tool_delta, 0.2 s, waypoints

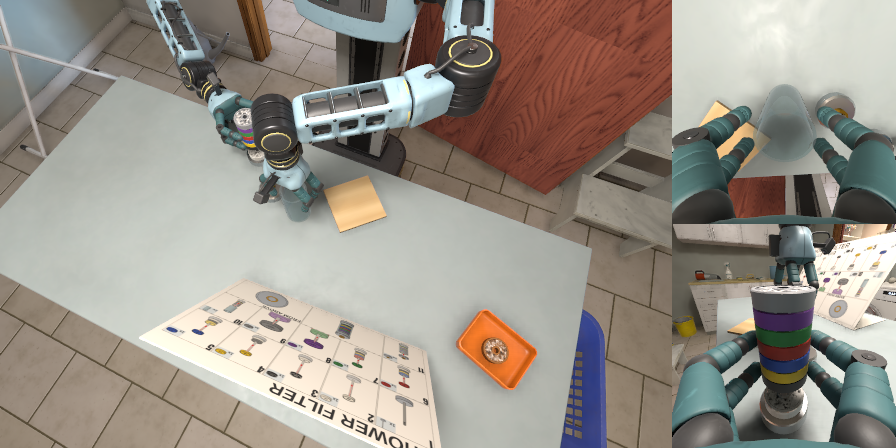R -209 634 490, 65 7 -76, -76 -1 -65, 43, tips 19 -29 130, 19 30 131, -19 30 131, -19 -29 130. L -100 627 330, 0 100 0, -87 0 49, 63, tips 19 40 131, 19 -39 131, -19 -40 131, -19 40 131. Base. Camera 725, -1 93 38, 100 1 0

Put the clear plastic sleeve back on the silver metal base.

R490500501500500500485t500510498i500484496m500485497r500514497 L500500500500500500501t500500500i500500500m500499500r500500500 B500500500
